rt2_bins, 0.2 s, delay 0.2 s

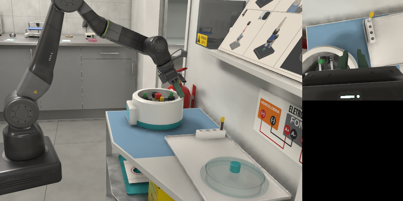R 659 -141 164, 48 -17 -86, -33 -95 0, 24. Base. Camera -16 -1128 532, 45 83 -32, 88 -46 5

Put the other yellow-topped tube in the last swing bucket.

0 152 101 122 128 127 121 185 128 128 128
